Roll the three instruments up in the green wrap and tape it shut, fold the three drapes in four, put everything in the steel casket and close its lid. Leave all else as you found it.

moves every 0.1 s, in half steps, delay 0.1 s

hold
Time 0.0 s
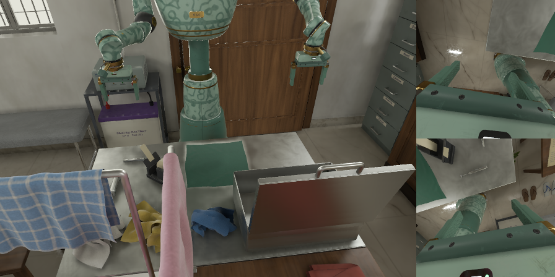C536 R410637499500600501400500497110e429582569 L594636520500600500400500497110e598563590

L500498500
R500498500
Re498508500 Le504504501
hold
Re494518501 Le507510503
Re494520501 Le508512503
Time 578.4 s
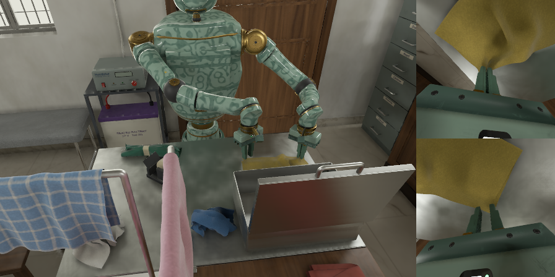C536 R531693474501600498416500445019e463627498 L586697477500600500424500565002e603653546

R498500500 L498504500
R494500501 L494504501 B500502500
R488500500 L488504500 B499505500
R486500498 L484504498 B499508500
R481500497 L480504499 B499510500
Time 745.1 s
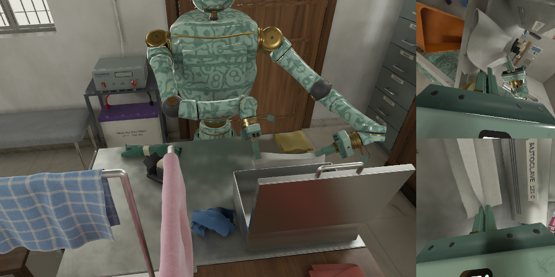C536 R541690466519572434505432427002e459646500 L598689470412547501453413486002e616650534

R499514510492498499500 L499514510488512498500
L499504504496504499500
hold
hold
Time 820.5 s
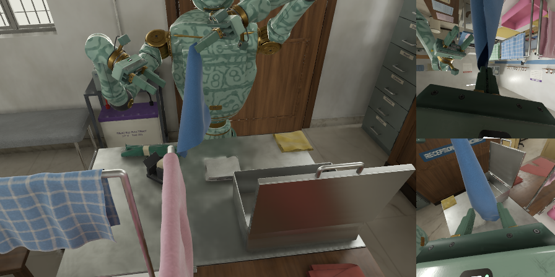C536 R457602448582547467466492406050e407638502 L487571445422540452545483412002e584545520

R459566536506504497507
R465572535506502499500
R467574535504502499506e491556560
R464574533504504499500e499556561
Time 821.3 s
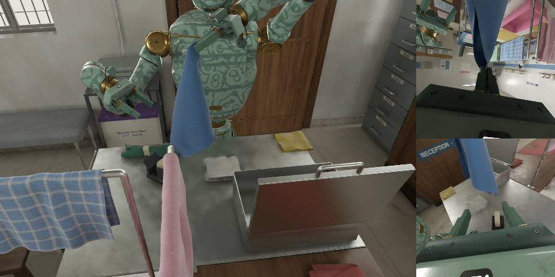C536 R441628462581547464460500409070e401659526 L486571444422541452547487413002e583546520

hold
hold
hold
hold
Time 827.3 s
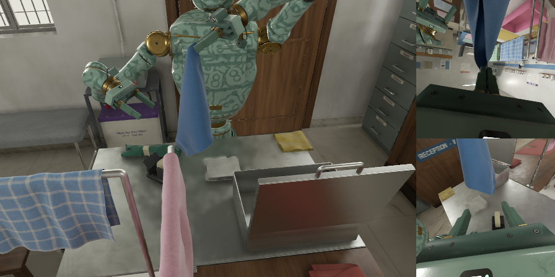C536 R442629461580546462458500409070e383649536 L486571444422541452547487413002e583546519

R531502493489526492500 L499498476
R531502493489526492500 L499496476
R531502493489526492500 L497496478
R531502493489526492500 L497496478498498500500e491514483
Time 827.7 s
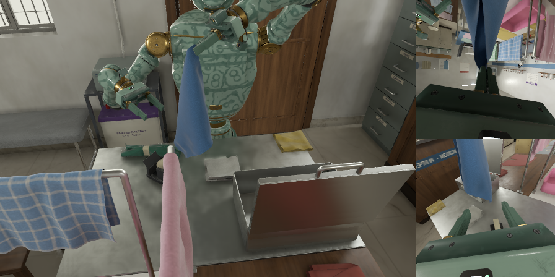C536 R449630459573537442439495421070e389658540 L486570437423541451547486413002e581549515

R531502493489524492500 L499496478e493516481
R529502494491524491500 L499496476498498500500e491516483
R529502494491526491500 L499496476e488512486
R529502494489526492500 L497498476e488512486
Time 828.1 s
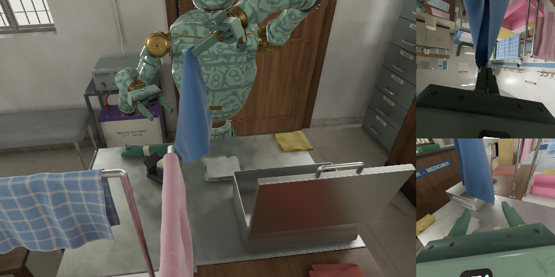C536 R455630458564528429427494432070e401668542 L485570433423540450548485414002e579552511

R529502494489526492500 L497496478498498498500e488514484
R531502493491524493500 L499496480e488514486
R535500491491522493497 L499498480e488510490
R537500491491522493500 L497496482498500500500e488508490
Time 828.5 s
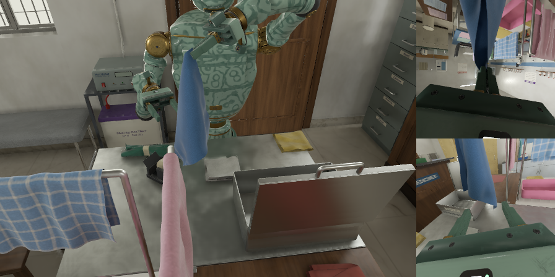C536 R463631456549518415414494449070e418677545 L484569427424541449549484414002e577555508

R537500493491522493500 L498496484e488510490
R537502493491520493500 L499496482498498498500e488512490
R537502491491520493500 L499498480
R525500494493514495500e553502519 L498498488498498500500
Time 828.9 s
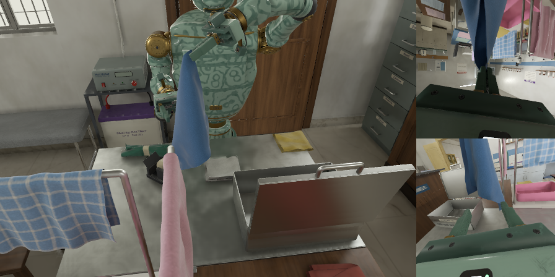C536 R470632454537511408408496462067e439681549 L484569424424541449549483414002e574558505

R510498501498506498500e498500502 L499498496
R502500502500502500500e464498491
R510500499498506498500e488500498 L497498496
R523500493495514495500 L498498488
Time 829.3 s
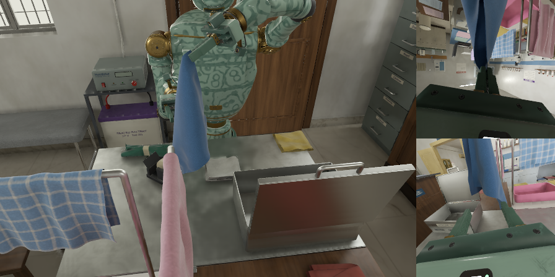C536 R474632453531507405405497469067e442681551 L484569422425540448550482415002e573558505

R525500494495514497500e542500514 L502498488
R514500500e498500500
R502500502498502500497e466500489
R508500499497504496500e489500495 L495498497498498498500
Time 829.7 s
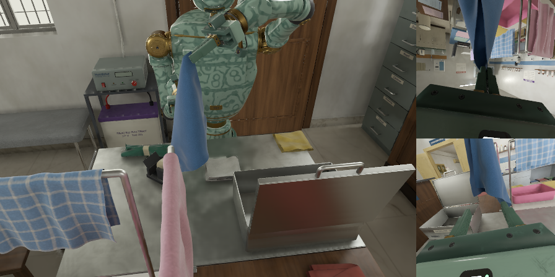C536 R478632452524504403403498476067e446681552 L484569420425540448550482415002e571560503

R523500495495512495500e540500510 L498498488
R527500494493514497500e551498517 L500498488
Re526498510
R502500502 L498498500
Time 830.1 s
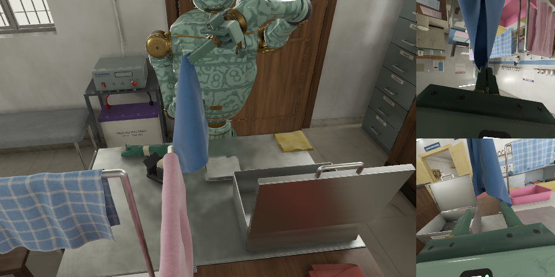C536 R482632451517500401401499483064e450681553 L484569417425540447550481416002e569561503

hold
hold
hold
L500498502
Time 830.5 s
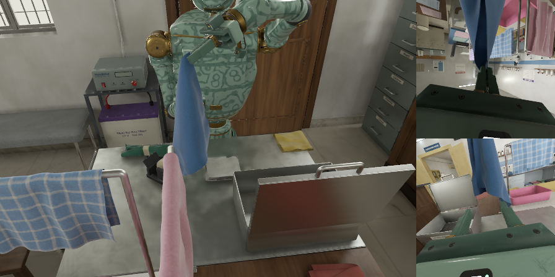C536 R482632451517500401401499483064e451681554 L483569417426540447550481416002e569561502

L500498502
hold
hold
hold
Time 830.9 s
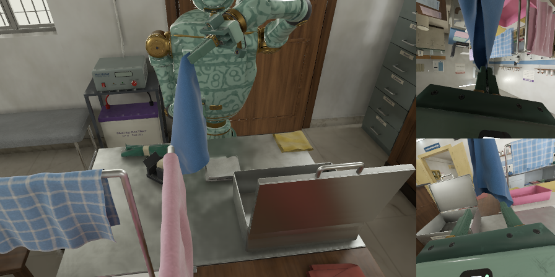C536 R482632451517500401401499483064e451681553 L483569417426540447550481416002e569560503

L500498502
hold
hold
hold
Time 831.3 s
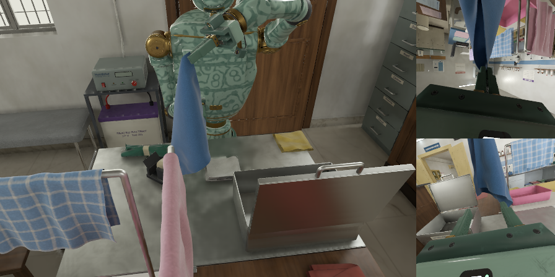C536 R482632451517500401401499483064e451681553 L484568418426540447550481416002e569560503

hold
hold
hold
hold
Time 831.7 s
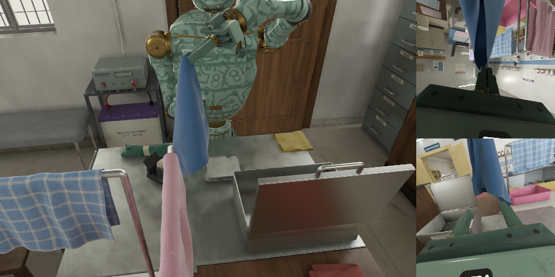C536 R482632451517500401401499483064e451681553 L484568417426540447550481416002e569560503

hold
hold
hold
hold
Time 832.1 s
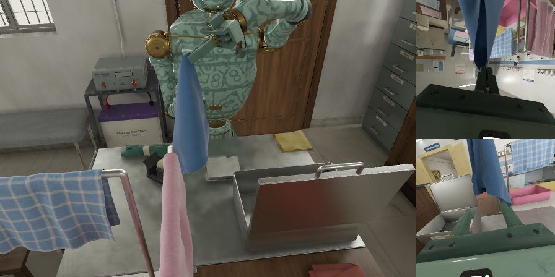C536 R482632451517500401401499483064e451681553 L484568417426540447550481416002e569560503

hold
hold
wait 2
Re482502488
Re465502481
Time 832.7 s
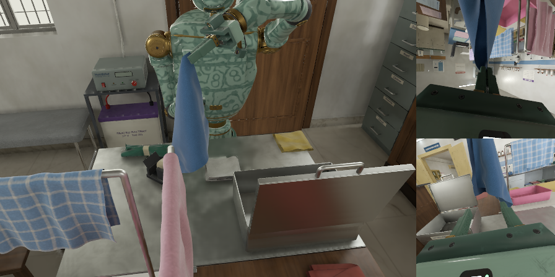C536 R482632451517500401401499483064e451681553 L484568418426540447550481416002e569560503

R498498500498504498500e471500484 L498496502
R500498500492512499500e505500503 L495492507
R502498502488520502497e529500520 L492488511
R507496503484524502500e531498518 L492484511
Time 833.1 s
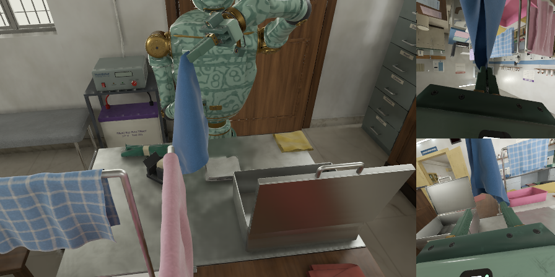C536 R482632451511496401401499490064e447682551 L483568418426540447550481416002e569560503

R505496503486522502500e515498508 L492486511
R502498502492512501500e493500491 L495492507
Re473500478
R500500500496506501500e479500481 L498496502
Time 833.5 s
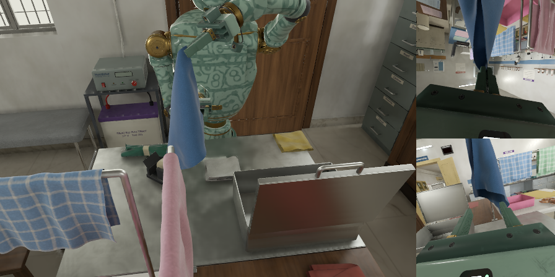C536 R483632451498489401400497502061e450681553 L482565420426540447550481416002e568558504

R500500502490516501500e507498495 L495490507
R505498503486522502497 L492486511
R507496503484524502500 L492484513
R505498503484524502500e523496493 L492484513
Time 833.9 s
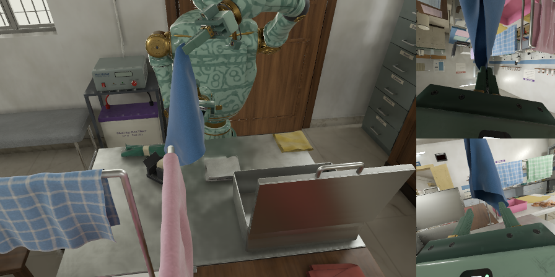C536 R483632452486481403401497515058e451681551 L480564421426540447550481416002e567557505

R503498506484524502500e514494484 L490486512
R505496505484524502500e511492476 L490486512
R505496505484524502500e512492470 L490486512
R505498505484524502496e511490466 L490486512
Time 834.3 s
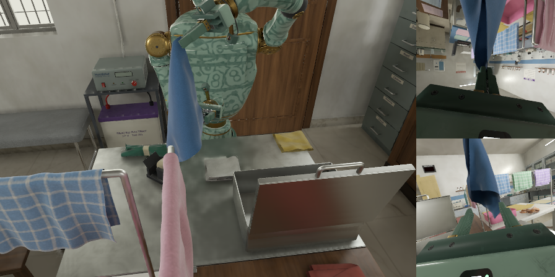C536 R484631452470469410405498533058e455680548 L478560424426540447550481416002e566555506

R505498505484526502500e513488466 L492484511
R503494504486526504500e515486463 L492484511
R502490500487526510500e514484460 L494488511
R497486496488528512500e514482460 L493490509
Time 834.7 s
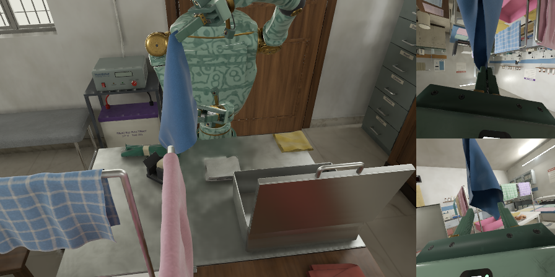C536 R485630453455458421414500550054e457677541 L476558426426540447550481416002e564554507

R497484494490528514500 L493490507
R499484496490528514497 L493490509
R500484498490528512500e519478465 L493488509
R500486498490528512500e514476460 L495490509
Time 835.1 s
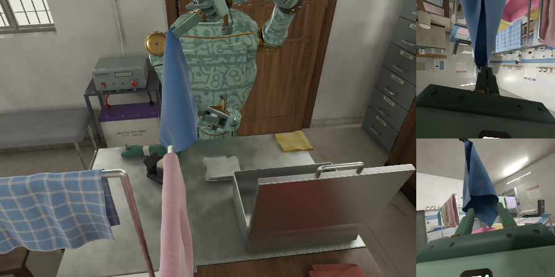C536 R485627452444447437427496568051e461673533 L475556427426540447550481416002e564553508

R499486496490528514500 L493490507
R499484496490530514500 L493490509
R500484498490528514500 L493488509
R502484498490528514496e518470469 L495490509
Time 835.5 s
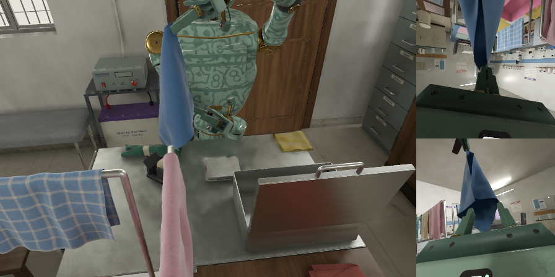C536 R485624451438436455444496583051e466668526 L473554429426540447550481416002e562552509

R502484498490528512500e519468467 L493490509
R501486496490528512500e520466469 L493490509
R502486498490528514500e517464467 L493490509
R502488500492522511500e512468470 L495490507
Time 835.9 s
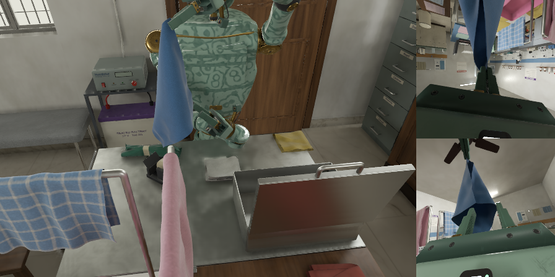C536 R485621450437427474463498593047e470661519 L472552430426540447550481416002e561551510

R502492500495510505500
hold
hold
hold
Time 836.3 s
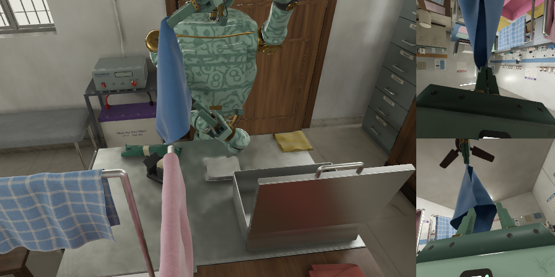C536 R485620450438424481470500595047e472657515 L472551431426540447550481416002e561550511

hold
hold
hold
hold
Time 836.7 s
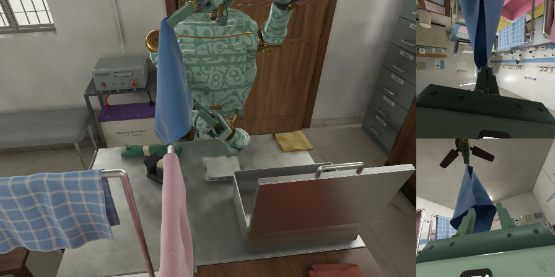C536 R485620450438424481469500595047e472657515 L472551431426540447550481416002e561550511

hold
hold
hold
hold
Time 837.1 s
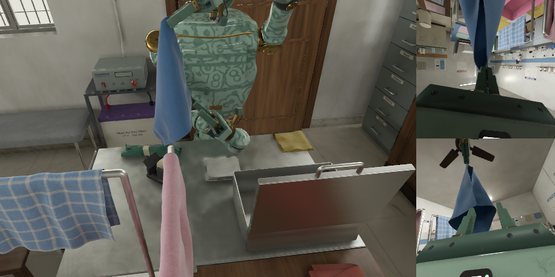C536 R485620450438424480469500595047e472657515 L472551431426540447550481416002e561550511

hold
hold
hold
hold
hold
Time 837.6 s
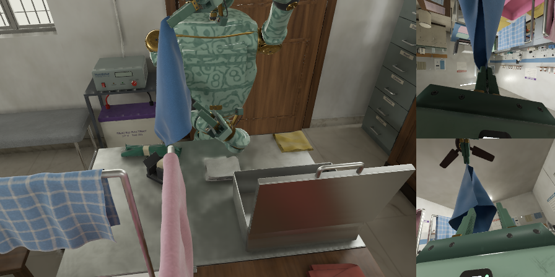C536 R485620450438424480469500595047e472657515 L472551431426540447550481416002e561550511

hold
hold
hold
hold
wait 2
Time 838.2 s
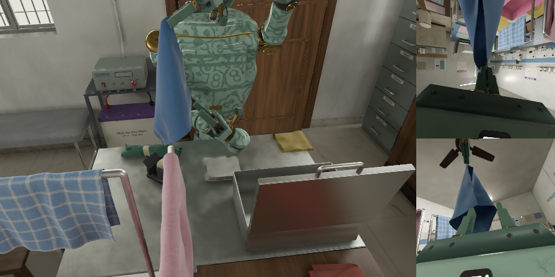C536 R485620450438424480469500595047e472657515 L472551431426540447550481416002e561550511

hold
hold
hold
hold
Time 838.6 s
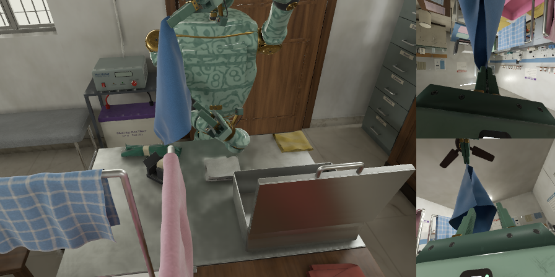C536 R485620450438424480469500595047e472657515 L472551431426540447550481416002e561550511

hold
hold
hold
R495500495501506510497
